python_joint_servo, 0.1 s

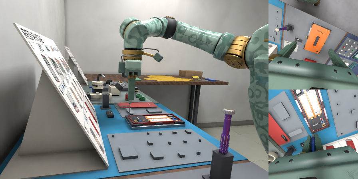R joints 142 51 -126 101 -99 92 -147, 559 -306 88, 0 0 -100, 33 95 0, 13. L joints 138 44 -95 97 159 -129 101, 535 224 234, 0 0 -100, 0 100 0, 110. Torso joints 141. Base. Camera 807 268 221, -40 -90 -18, -91 40 5
right.servo_j([2.477, 0.897, -2.206, 1.758, -1.736, 1.608, -2.574])
right.gripper.move(0.013)
left.servo_j([2.416, 0.766, -1.651, 1.696, 2.781, -2.250, 1.769])
left.gripper.move(0.110)
torso.move(0.141)
base.move(0.000, 0.000, 0.000)

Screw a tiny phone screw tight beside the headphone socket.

right.servo_j([2.463, 0.898, -2.205, 1.762, -1.740, 1.595, -2.551])
right.gripper.move(0.000)
